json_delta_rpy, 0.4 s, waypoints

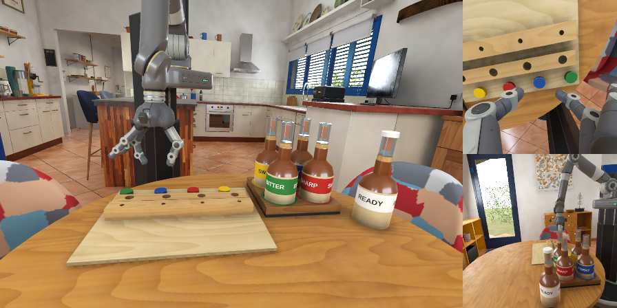R 353 -312 140, -1 0 -100, -83 -55 1, 61, tips 0 -43 176, 30 125 157, 0 41 178, -30 124 158. Camera 936 -707 348, -58 77 -26, 79 61 5

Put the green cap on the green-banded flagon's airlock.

{"arm": {"position": {"x": -85.6, "y": -60.5, "z": -64.5}, "rotation": {"roll": 0.0, "pitch": -0.3, "yaw": 1.2}, "thumb": {"thumb_x": 0.0, "thumb_y": 0.0, "thumb_z": -0.2}, "index": {"index_x": 0.0, "index_y": 0.1, "index_z": 0.3}, "middle": {"middle_x": 0.0, "middle_y": -0.3, "middle_z": -0.1}, "ring": {"ring_x": 0.0, "ring_y": 0.3, "ring_z": -0.1}}}
